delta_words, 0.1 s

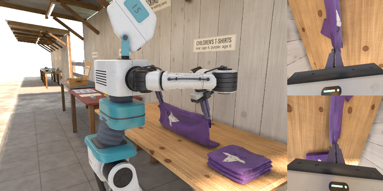R 356 308 1062, 31 93 18, 81 -36 47, 4. L 134 308 1447, 31 93 18, -80 36 -47, 4. Base. Camera 506, 0 18 98, 100 0 0

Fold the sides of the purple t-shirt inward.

R left 11 down 12 near 6 tipleft 1 close 1 L left 11 down 12 near 6 cw 1 tipleft 1 close 2 B500500500
